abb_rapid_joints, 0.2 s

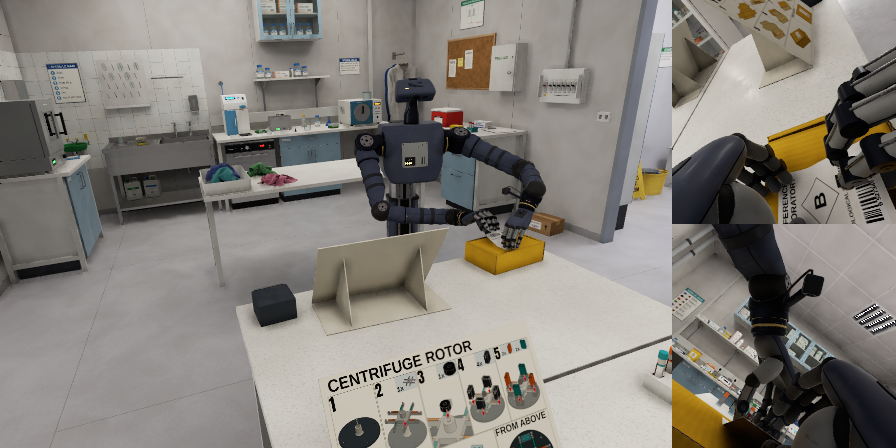R joints 40 -2 -86 80 -63 -62 97, 540 200 118, 84 29 -46, 42 19 89, 24, tips 16 26 125, 21 65 125, 4 65 125, -13 65 122, -28 67 109. L joints 60 45 -61 75 92 -59 -32, 617 228 94, -5 -6 -100, -61 79 -2, 34, tips 16 -24 124, 21 -73 125, 4 -72 124, -13 -74 122, -27 -76 109. Torso joints 724. Base. Camera 2010 -553 726, -94 8 -34, 10 99 -5
T_ROB_R: MoveAbsJ [39.9,-1.8,-86.2,80.1,-62.9,-62.3,97.4], vmax, fine, tool0;
T_ROB_R: g_MoveTo 24.0;
T_ROB_R: Set_thumb [15.9,25.7,124.7];
T_ROB_R: Set_index [21.1,64.6,124.9];
T_ROB_R: Set_middle [3.8,64.6,125.2];
T_ROB_R: Set_ring [-12.6,65.0,121.6];
T_ROB_R: Set_little [-27.8,66.9,109.3];
T_ROB_L: MoveAbsJ [59.8,45.1,-61.3,75.5,91.7,-59.3,-32.4], vmax, fine, tool0;
T_ROB_L: g_MoveTo 33.6;
T_ROB_L: Set_thumb [16.5,-23.9,123.8];
T_ROB_L: Set_index [21.1,-72.7,124.9];
T_ROB_L: Set_middle [4.4,-72.3,124.1];
T_ROB_L: Set_ring [-12.7,-74.4,121.6];
T_ROB_L: Set_little [-27.1,-76.3,109.2];
Set_torso [724.3];
Set_base [0.0,0.0,0.0];

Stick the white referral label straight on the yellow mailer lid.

T_ROB_R: MoveAbsJ [39.2,-1.0,-86.3,82.3,-62.7,-63.1,96.0], vmax, fine, tool0;
T_ROB_R: g_MoveTo 20.8;
T_ROB_R: Set_thumb [14.9,29.6,124.2];
T_ROB_R: Set_index [21.1,65.2,124.8];
T_ROB_R: Set_middle [3.8,64.7,125.2];
T_ROB_R: Set_ring [-12.6,63.5,121.6];
T_ROB_R: Set_little [-27.8,65.4,109.3];
T_ROB_L: MoveAbsJ [59.3,44.7,-61.4,74.5,91.9,-59.1,-33.2], vmax, fine, tool0;
T_ROB_L: g_MoveTo 37.5;
T_ROB_L: Set_thumb [15.1,-21.3,124.3];
T_ROB_L: Set_index [21.1,-72.8,124.9];
T_ROB_L: Set_middle [4.2,-73.8,124.9];
T_ROB_L: Set_ring [-12.7,-74.3,121.6];
T_ROB_L: Set_little [-27.1,-76.2,109.3];
Set_base [-0.1,0.0,0.0];
